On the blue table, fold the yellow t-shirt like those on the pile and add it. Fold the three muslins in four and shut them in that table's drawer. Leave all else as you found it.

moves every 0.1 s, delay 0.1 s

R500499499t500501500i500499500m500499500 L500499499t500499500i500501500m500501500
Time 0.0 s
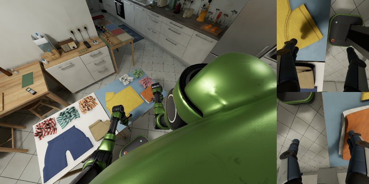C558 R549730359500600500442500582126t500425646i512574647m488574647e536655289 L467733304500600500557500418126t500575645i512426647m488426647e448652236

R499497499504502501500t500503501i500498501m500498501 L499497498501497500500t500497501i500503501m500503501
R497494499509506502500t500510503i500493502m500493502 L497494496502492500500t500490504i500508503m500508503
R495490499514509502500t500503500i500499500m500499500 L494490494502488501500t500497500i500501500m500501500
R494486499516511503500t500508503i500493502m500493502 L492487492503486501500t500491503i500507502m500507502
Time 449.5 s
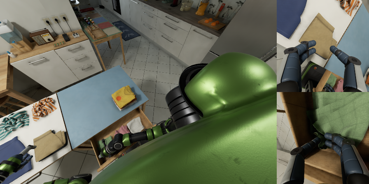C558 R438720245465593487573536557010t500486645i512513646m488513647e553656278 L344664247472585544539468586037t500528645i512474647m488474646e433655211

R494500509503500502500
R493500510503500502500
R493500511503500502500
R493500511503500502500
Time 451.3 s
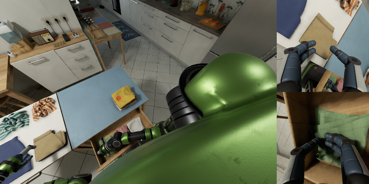C558 R432722252459591496571535561010t500486645i512513646m488513647e551656277 L344664247472585544539468586037t500528645i512474647m488474646e433655211

R497500504502500502500
R495499506502500502500
R495499506502500502500
R495499506502500501500
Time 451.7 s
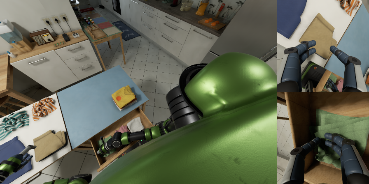C558 R431722253457590498570535562010t500486645i512513646m488513647e550656277 L344664247472585544539468586037t500528645i512474647m488474646e433655211

R495500506503500501500
R496500506
R497500505502500502500
R498499503
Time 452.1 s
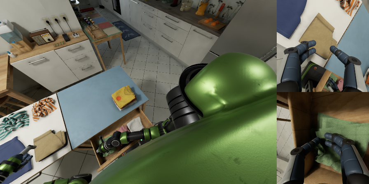C558 R429722256456590500570534563010t500486645i512513646m488513647e549656277 L344664247472585544539468586037t500528645i512474647m488474646e433655211

hold
Rm500501500
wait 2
R501499500
R500498501
R499498503502500501500
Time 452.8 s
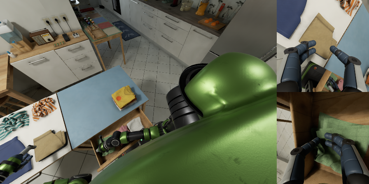C558 R428722256455589501570534563010t500486645i512513646m488513646e549656277 L344664247472585544539468586037t500528645i512474647m488474646e433655211

R499498504503500502500
R498499505504500502500
R498499505504500502500
R497499506504500503500
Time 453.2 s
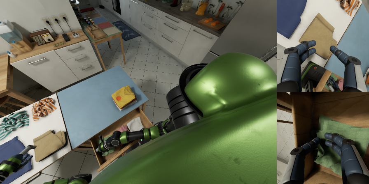C558 R427721258454589503569534564010t500486645i512513646m488513646e549656277 L344664247472585544539468586037t500528645i512474647m488474646e433655211

R497499507504500503500
R497499507504500503500
R498499507504500503500
R498500505504500503500
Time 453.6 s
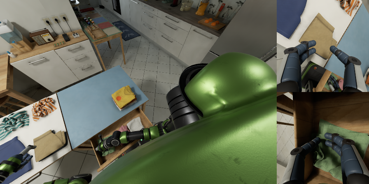C558 R426721260451587507568533565010t500486645i512513646m488513646e548656277 L344664247472585544539468586037t500528645i512474647m488474646e433655211

R499500504504500503500
hold
R500499501502500501500
hold
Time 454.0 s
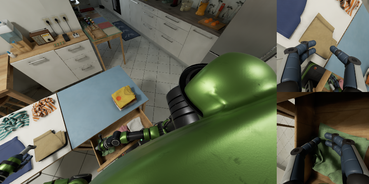C558 R425721262449585511567532567010t500486645i512513646m488513646e549656277 L344664247472585544539468586037t500528645i512474647m488474646e433655211

hold
hold
R502500499
R503500499
hold
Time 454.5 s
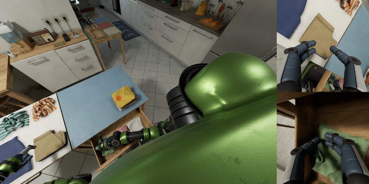C558 R425721262449585511567532567010t500486645i512513646m488513646e548656277 L344664247472585544539468586037t500528645i512474647m488474646e433655211

R503500499
R502500500501500501500
R501500501502500502500
R500500502503500502500
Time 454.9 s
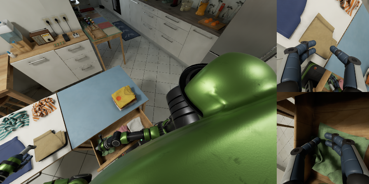C558 R425721261448585511567532567010t500486645i512513646m488513646e549656277 L344664247472585544539468586037t500528645i512474647m488474646e433655211

R499500504503500502500
R498499505503500502500
R498499506503500502500
R497499507504500502500
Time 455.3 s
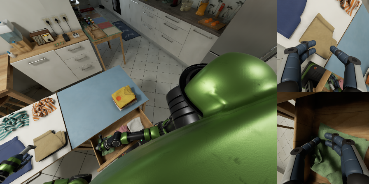C558 R425722263447583514566531568010t500486645i512513646m488513646e549656277 L344664247472585544539468586037t500528645i512474647m488474646e433655211

R497499507504500503500
R497499507504500503500
R497499506503500503500
R498500505503500502500
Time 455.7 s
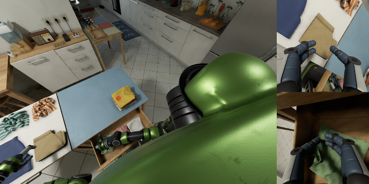C558 R424721265444581518565530569010t500486645i512513646m488513646e549656277 L344664247472585544539468586037t500528645i512474647m488474646e433655211

R498500504503500502500
hold
hold
R501499500
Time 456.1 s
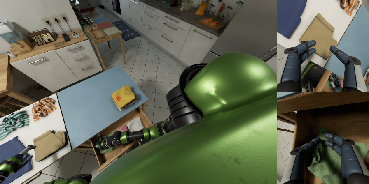C558 R423721267443579520565529570010t500486645i512513646m488513646e548657277 L344664247472585544539468586037t500528645i512474647m488474646e433655211

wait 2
R502496499500500499500
R503492499500501498500
R505488499500501497500
R506485499499502496500
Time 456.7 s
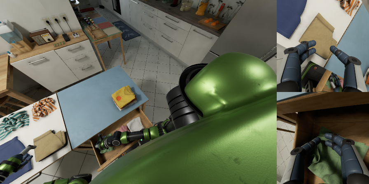C558 R423720266443580521565528570010t500486645i512513646m488513646e548656277 L344664247472585544539468586037t500528645i512474647m488474646e433655211

R507484498499502496500
R508484498499502496500
R511486498498502495500
R513487499497502493500
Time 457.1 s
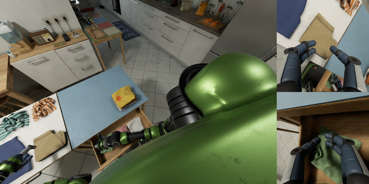C558 R425716266447582521568526569010t500486645i512513646m488513646e550656277 L344664247472585544539468586037t500528645i512474647m488474646e433655211

R517487499496502491500
R520486499496502490500
R524487499496503490500
R526487499496503490500
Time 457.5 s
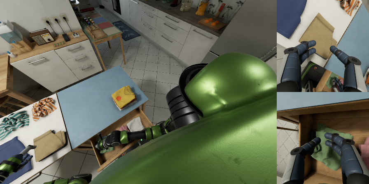C558 R429712266454587519571523567010t500486645i512513646m488513646e552656277 L344664247472585544539468586037t500528645i512474647m488474646e433655211

R529488499496503490500
R530489499496502490500t500499500i500501500m500501500
R532490500496502490500
R532492500496502490500
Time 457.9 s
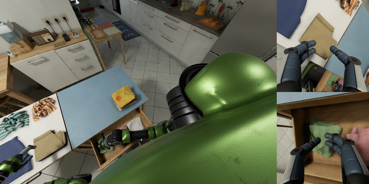C558 R439708265466593516576517563010t500486645i512513647m488513646e557655278 L344664247472585544539468586037t500528645i512474647m488474646e433655211

R532493500496502490500
R531496500496502490500
R531499501496502490500
R532504502496502490500
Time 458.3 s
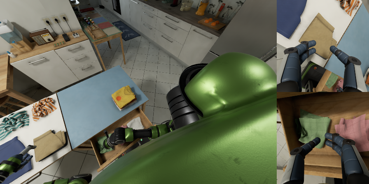C558 R449706265477597512579511561012t500485645i512514647m488514646e562655278 L344664247472585544539468586037t500528645i512474647m488474646e433655211

R533507502496501490500
R533510502496501490500
R530511502496501490500
R525510502496501491500
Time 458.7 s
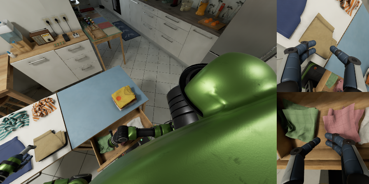C558 R460708266489599508580505559012t500485645i512514647m488514646e567653278 L344664247472585544539468586037t500528645i512474647m488474646e433655211

R516507501
R508503500499500496500
hold
hold
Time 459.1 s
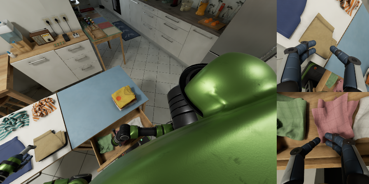C558 R466711266497600504581500558012t500485645i512514647m488514646e569653277 L344664247472585544539468586037t500528645i512474647m488474646e433655211

hold
hold
R502503500
R502507500
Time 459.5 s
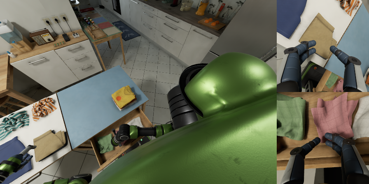C558 R466711266498600504581499559012t500485645i512514647m488514646e568653277 L344664247472585544539468586037t500528645i512474647m488474646e433655211

R504512501
R504515501499500500500
R505518500
R504519500
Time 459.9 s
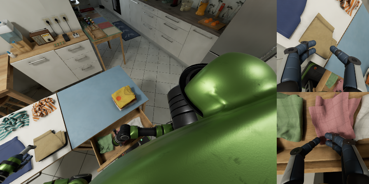C558 R467715266498600504581499558012t500485645i512514647m488514646e569653277 L344664247472585544539468586037t500528645i512474647m488474646e433655211

R504518500
R504516500
R504513500
R503509500499500500500
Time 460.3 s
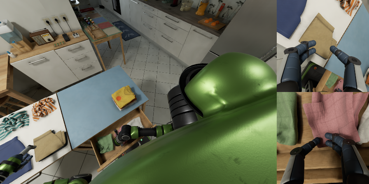C558 R468720266498600504581500559012t500485645i512514647m488514646e569653276 L344664247472585544539468586037t500528645i512474647m488474646e433655211

R502506500
R501502500
R501497500500500500500
R501491500
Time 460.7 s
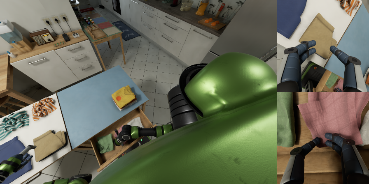C558 R468722267498600503581500559012t500485645i512514646m488514646e569653276 L344664247472585544539468586037t500528645i512474647m488474646e433655211

R501484500
R500477501
R500473501
R500472501
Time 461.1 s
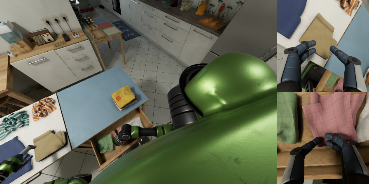C558 R468717267498600503581500559012t500485645i512514646m488514646e570652276 L344664247472585544539468586037t500528645i512474647m488474646e433655211

R500475501
R500479501
R501486501
R501493500
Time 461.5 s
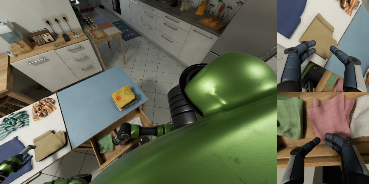C558 R468709267498600503581500558012t500485645i512514646m488514646e570652276 L344664247472585544539468586037t500528645i512474647m488474646e433655211

hold
hold
R501495497501498501500
R501490494503496501500
R501485490504494502500
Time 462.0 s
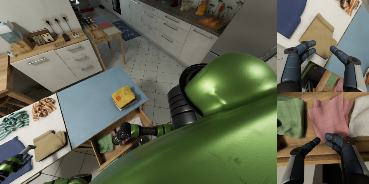C558 R468708267498600503581500559012t500485645i512514646m488514646e570652276 L344664247472585544539468586037t500528645i512474647m488474646e433655211

R501481487504493502500
R501479485504493502500
R500480484504493502500
R500483483504493502500
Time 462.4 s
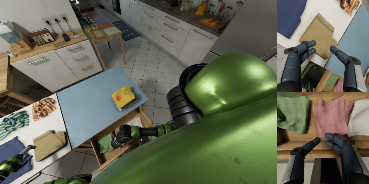C558 R468703264496600507577499564012t500485645i512514646m488514646e570652278 L344664247472585544539468586037t500528645i512474647m488474646e433655211

R500487482504493502500
R501492479505492501500
R500496477505491501500
R500499473505490501500
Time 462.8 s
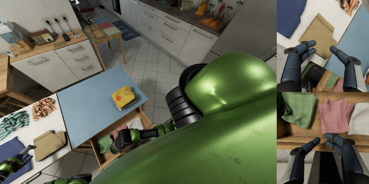C558 R468698258493599512571497570012t500485645i512514646m488514646e568653282 L344664247472585544539468586037t500528645i512474647m488474646e433655211

R499500470505489501500
R500500467506489501500
R500500466506489501500
R500500466505490501500
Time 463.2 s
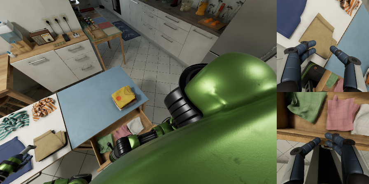C558 R467697249490598517562492578012t500485645i512514646m488514646e563654285 L344664247472585544539468586037t500528645i512474647m488474646e433655211

R501501468505490501500
R502501471505489501500
R503501475505489501500
R503505478504491501500
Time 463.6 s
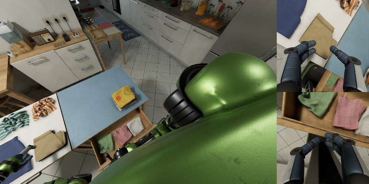C558 R467698238487597522553488584012t500485645i512514646m488514646e557655285 L344664247472585544539468586037t500528645i512474647m488474646e433655211

R504510482503493501500
R504517484502495500500
R505524486502495500500
R505531487502496500500
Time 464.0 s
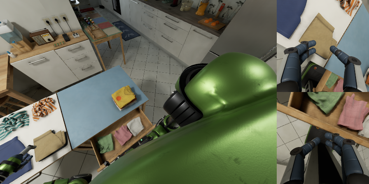C558 R468700232484595525545484588012t500485645i512514646m488514646e553656285 L344664247472585544539468586037t500528645i512474647m488474646e433655211

R505535488502496501500
R505536489502496501500
R504534490502495500500
R504529492502495500500
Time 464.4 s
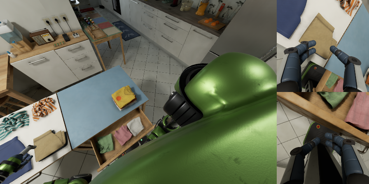C558 R469711227482595527541482590012t500485645i512514646m488514646e552656285 L344664247472585544539468586037t500528645i512474647m488474646e433655211

R503523493501495500500
R503515496
hold
hold
